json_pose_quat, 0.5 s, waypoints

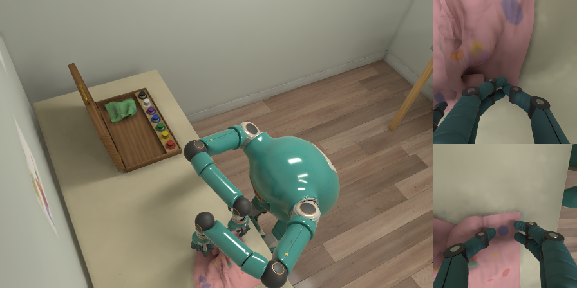R 359 123 34, 0 -1 -100, -100 0 0, 30, tips 0 -24 145, 12 23 146, -12 23 147. L 511 119 35, -1 1 -100, 92 -40 -1, 0, tips 0 4 145, 12 -4 147, -12 -6 146. Base. Camera 879 678 1554, -35 -52 -78, -88 47 8
{"right": {"position": [0.359, 0.123, 0.034], "rotation": [0.002, 0.707, -0.707, 0.002], "gripper": 0.030, "thumb": [0.000, -0.024, 0.145], "index": [0.012, 0.023, 0.146], "middle": [-0.012, 0.023, 0.147]}, "left": {"position": [0.511, 0.119, 0.035], "rotation": [0.006, -0.837, -0.547, 0.000], "gripper": 0.000, "thumb": [0.000, 0.004, 0.145], "index": [0.012, -0.004, 0.147], "middle": [-0.012, -0.006, 0.146]}, "base": [0.000, 0.000, 0.000]}

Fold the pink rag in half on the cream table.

{"right": {"position": [0.359, 0.123, 0.014], "rotation": [0.001, 0.706, -0.708, 0.003], "thumb": [0.000, -0.025, 0.146], "index": [0.012, 0.023, 0.147]}, "left": {"position": [0.511, 0.119, 0.014], "rotation": [0.005, -0.837, -0.547, 0.000], "thumb": [0.000, -0.001, 0.143], "index": [0.012, 0.001, 0.145], "middle": [-0.012, -0.004, 0.145]}}
